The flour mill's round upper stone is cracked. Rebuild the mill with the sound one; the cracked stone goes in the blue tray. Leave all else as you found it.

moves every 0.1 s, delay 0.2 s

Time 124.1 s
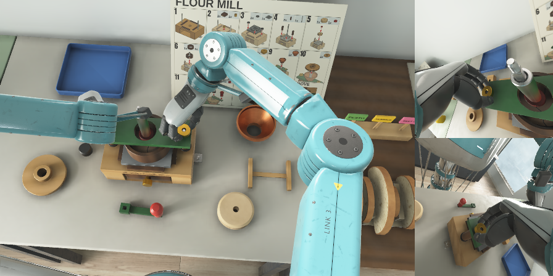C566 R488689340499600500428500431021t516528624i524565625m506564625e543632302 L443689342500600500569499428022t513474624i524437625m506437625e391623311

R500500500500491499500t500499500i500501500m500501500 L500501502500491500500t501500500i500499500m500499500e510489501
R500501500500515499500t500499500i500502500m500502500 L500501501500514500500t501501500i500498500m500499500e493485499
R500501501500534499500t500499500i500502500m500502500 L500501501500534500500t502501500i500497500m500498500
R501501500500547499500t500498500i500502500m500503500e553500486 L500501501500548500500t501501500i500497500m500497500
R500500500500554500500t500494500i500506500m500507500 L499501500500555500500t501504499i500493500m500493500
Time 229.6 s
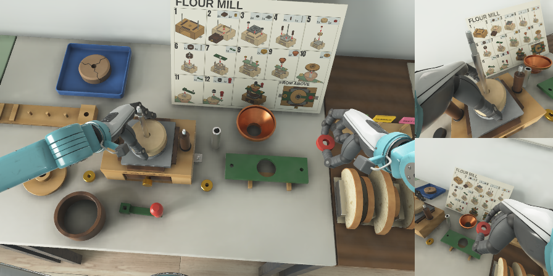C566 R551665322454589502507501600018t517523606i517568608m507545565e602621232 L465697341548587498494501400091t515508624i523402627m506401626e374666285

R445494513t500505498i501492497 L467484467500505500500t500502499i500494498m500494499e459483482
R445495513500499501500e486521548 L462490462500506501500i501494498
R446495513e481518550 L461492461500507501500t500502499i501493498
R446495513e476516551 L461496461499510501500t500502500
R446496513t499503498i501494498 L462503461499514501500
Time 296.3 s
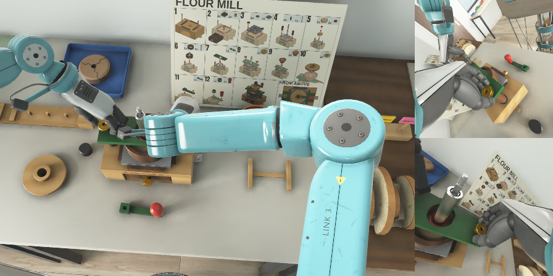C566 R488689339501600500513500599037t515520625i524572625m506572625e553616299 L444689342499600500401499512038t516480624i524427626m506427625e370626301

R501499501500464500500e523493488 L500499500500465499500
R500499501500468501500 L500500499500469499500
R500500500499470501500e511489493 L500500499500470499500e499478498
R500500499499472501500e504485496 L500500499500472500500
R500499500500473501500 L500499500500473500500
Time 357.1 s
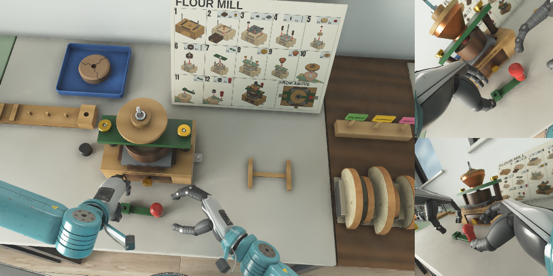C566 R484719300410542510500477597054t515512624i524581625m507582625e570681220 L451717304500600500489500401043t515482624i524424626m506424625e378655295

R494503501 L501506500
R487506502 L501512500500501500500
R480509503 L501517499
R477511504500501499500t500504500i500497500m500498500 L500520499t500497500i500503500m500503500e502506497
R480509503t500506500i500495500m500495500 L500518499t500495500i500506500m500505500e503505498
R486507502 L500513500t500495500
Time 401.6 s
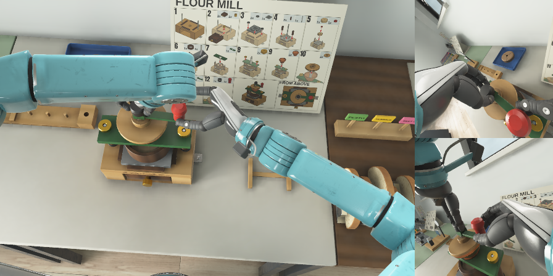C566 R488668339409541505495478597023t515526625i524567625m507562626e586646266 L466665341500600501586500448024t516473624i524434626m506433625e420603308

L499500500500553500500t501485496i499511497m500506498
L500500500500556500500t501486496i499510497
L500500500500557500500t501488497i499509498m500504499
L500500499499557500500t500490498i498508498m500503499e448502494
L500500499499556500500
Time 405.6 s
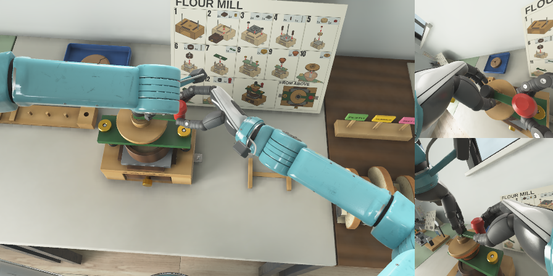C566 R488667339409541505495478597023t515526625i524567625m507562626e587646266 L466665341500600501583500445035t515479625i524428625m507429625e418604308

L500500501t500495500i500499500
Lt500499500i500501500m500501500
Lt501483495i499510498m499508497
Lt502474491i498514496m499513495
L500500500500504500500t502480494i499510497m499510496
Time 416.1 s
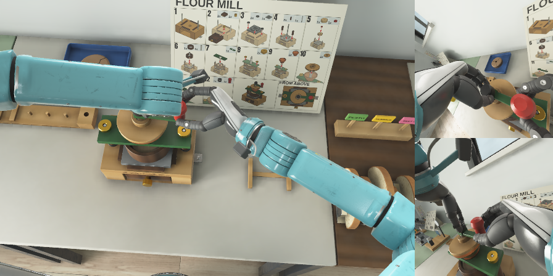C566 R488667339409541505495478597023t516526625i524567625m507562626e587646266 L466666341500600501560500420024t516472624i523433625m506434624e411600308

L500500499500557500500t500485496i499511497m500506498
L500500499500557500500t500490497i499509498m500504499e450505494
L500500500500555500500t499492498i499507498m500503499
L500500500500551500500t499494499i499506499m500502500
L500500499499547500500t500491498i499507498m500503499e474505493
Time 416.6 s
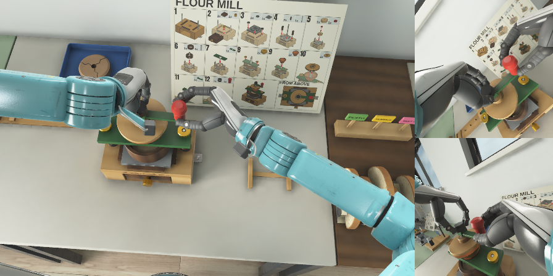C566 R488667339409541505495478597023t515526625i524567625m507562626e587645266 L466666341499600501463500407025t516474624i524433626m506434625e386601306

L500500500499543500500t500487497i499509498m500504499
L500500501500541499500t500488497
L500500500500540499500
L500500500500542500500t499489498i499508498e502536506
L501500500500545501500t499490498m500502499e513546509
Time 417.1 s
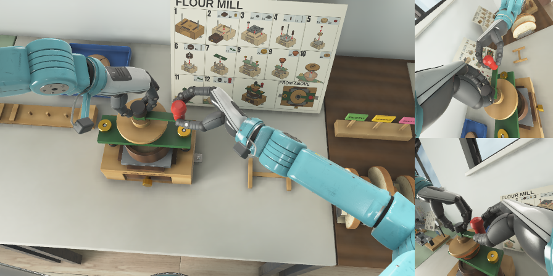C566 R488667339409541505495478597023t516526625i524567625m507562626e587645266 L466666341500600500409500460025t516474624i524433626m506435625e378607304

L500501500500548501500t498492498i499507498
L500501500500553500500t497493498i499506498m501501499
L500501499500554500500t495495499i500505499m501501500
L501501499500550500500t495494499
L501500500501537500500t495490497i500505499m500505498
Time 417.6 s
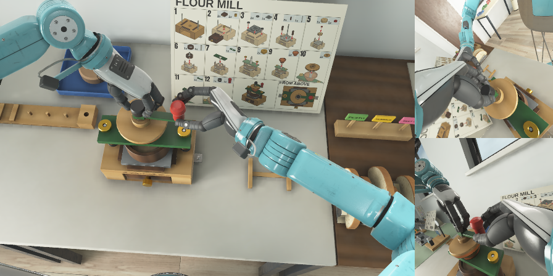C566 R488667339409541505495478597023t516526625i524567625m507561626e587646266 L466666341500600500410500544024t518474624i524436625m506433625e392623309

L501500501501519500500t495489497i499503499m500506498
L501501501501506501500t494493498m500503499
Lt494496499i499500500
Li500499500
Lt495497499
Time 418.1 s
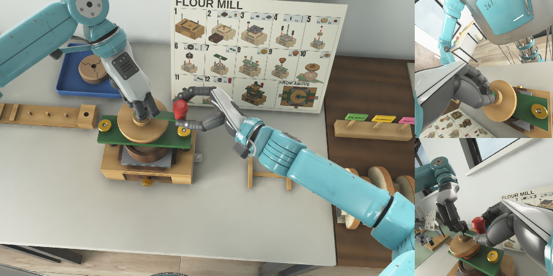C566 R488667339409541505495478597023t515526625i524567625m507561626e587645266 L466666340501600499430501572021t518472624i523439624m506433625e403623311

Rt500501500 Lt498498500i501500500m500501500
Rt500499500m500501500 Lt501500500i500501500m500499500
Ri500502500 Lt500501500i500499500
Rt500498500i500503500m500502500 Lt499502500i500498500m500498500
Rt500497500i500504500m500503500 L500500502t498502500i500497500m500497500
Rt500495500i500505500m500507500 Lt497505500i500493500m500494500
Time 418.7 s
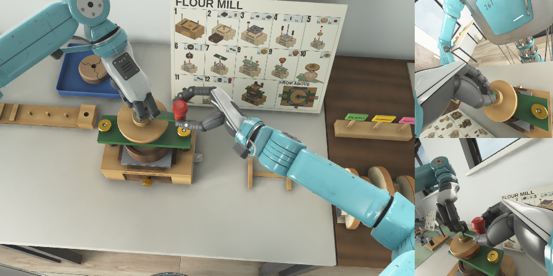C566 R488667339409541505495478597026t515525625i524569625m507563626e587646266 L466666340501600499431501572024t520474624i524438624m506432625e403623311

Rt500491500i500510500m500514500 Lt496511500i500485501m500490500
Rt500489500i500512500m500516500 Lt495512499i500485500m500492500
Rt500492500i500508500 Lt497506500i500491501
Ri500503500 Lt499501500i500497500
hold
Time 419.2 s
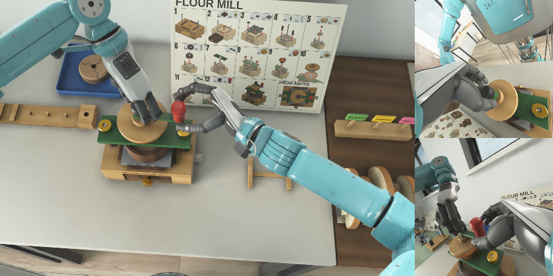C566 R488667339409541505495478597052t515513625i524582625m507579626e587646266 L466666341500600500430500572050t515486624i524422625m506422625e403623311

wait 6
R501499500
R506497500
R513493499
R523488498 L500494500
R529482497t500499500i500501500m500502500 L499485499
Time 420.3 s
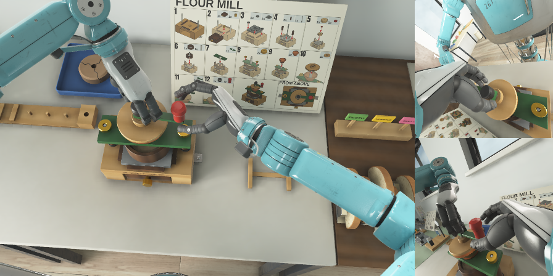C566 R491666339409541505495478597054t515512625i524582625m507581626e588643265 L466666341500600500430500572048t515485624i524422625m506422625e403623311

R526469497t500493500i500507500m500507500 L494477498500495500500
R517458497t500488500i500512500m500512500 L486473496500488500500t500502500i500498500m500498500e473485499
R509451497t500483500i500515500m500516500 L474476494500480500500t500507500i500493500m500492500
R505448498t500482499i499514500m499518500 L464482492500473500500t500513500i500487500m500487500
R504446498t500487498i499510500m499514500 L459485490500468499500t500517500i500484500m500484500
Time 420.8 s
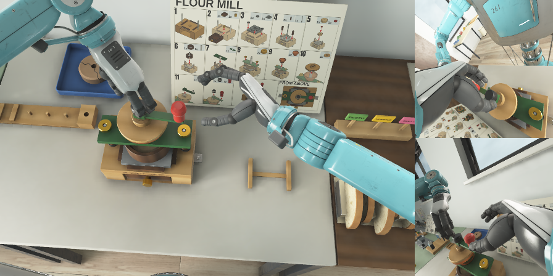C566 R502649338409541505495478597077t515501625i524593626m507593626e595622261 L461655339500600501420499559053t515487624i524419625m506419625e392617309

R504444498i500508498m500508499 L458485489500465499500t500518500i500482500m500483500
R504443497i500504499e493446488 L457485489499465499500t500516499m500484500e440490468
R504444497e490448485 L458485490499467499500i500492499
R510456494e492459481 L466488492499473500500i500497499
R517469490e500479476 L476492494499480500500i500498499
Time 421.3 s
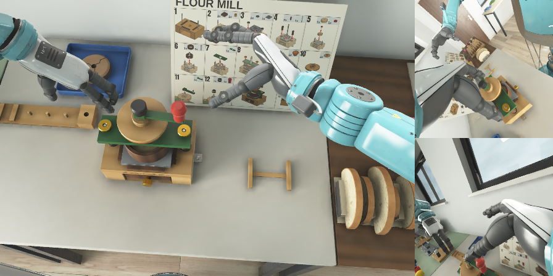C566 R504620337409541505495478597096t515488623i524605625m507606625e593595255 L439647334500600501400500503096t515511623i524396625m506395626e360613294

R522479487e508500475 L483494495499485500500
R524499486e514519477 L486495496500488500500
R525522485e517534479 L488496497500490500500
R519540489e516540485 L492498498500493500500
R512551494e511540495
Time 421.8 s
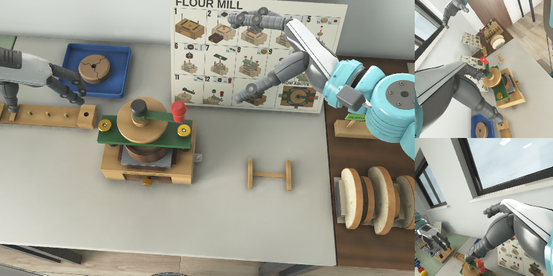C566 R515615330409541505495477597096t515488623i524606624m507607625e597597243 L429644331500600501403501475096t515512623i524398626m506394626e350612284

R506555497e507537501 L499499501
R505556498
R504553498 L500500500
R504549497
R503539497
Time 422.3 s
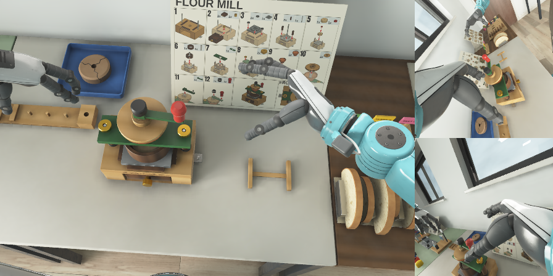C566 R519643328409541505495477597096t515488623i524606624m507607625e601615243 L428644331500600501404501472096t515512623i524399626m506394626e349611283

R503528499
R501515499
R500506500
hold
hold
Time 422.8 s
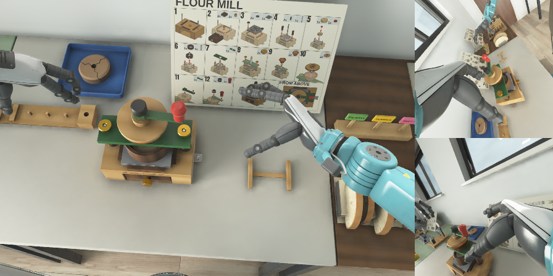C566 R520655327409541505495477597096t515488623i524606624m507607625e601621244 L428644331500600501404501472096t515512623i524399626m506394626e349611283

hold
hold
hold
hold
hold
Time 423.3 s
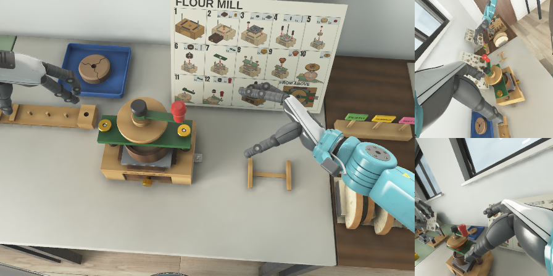C566 R520655327409541505495478597096t515488623i524606624m507607625e601621244 L428644331500600501404501472096t515512623i524399626m506394626e349611283

hold
hold
hold
hold
hold
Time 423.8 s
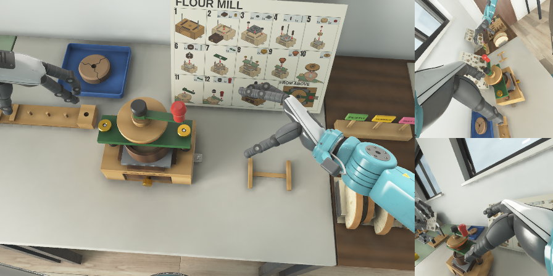C566 R520655327409541505495478597096t515488623i524606624m507607625e601621244 L428644331500600501404501472096t515512623i524399626m506394626e349611283

done
